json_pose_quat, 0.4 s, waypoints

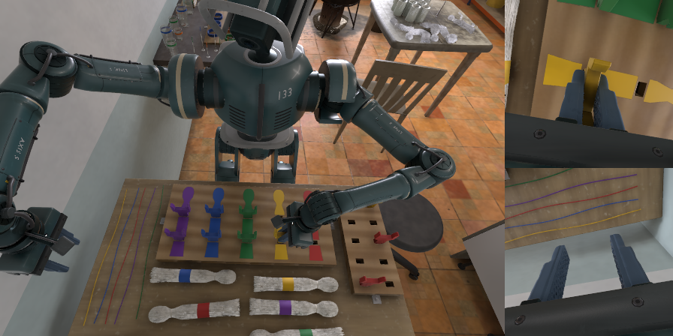R 515 -405 221, -1 0 -100, 100 1 -1, 46. L 401 79 56, 0 -34 -94, -100 -1 0, 11. Base. Camera 650 -20 771, -56 0 -83, -3 100 2
{"right": {"position": [0.515, -0.405, 0.221], "rotation": [0.003, -0.705, -0.709, 0.003], "gripper": 0.046}, "left": {"position": [0.401, 0.079, 0.056], "rotation": [0.122, 0.699, -0.694, 0.120], "gripper": 0.011}, "base": [0.000, 0.000, 0.000]}

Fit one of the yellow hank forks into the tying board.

{"left": {"position": [0.400, 0.078, 0.027], "gripper": 0.000}}
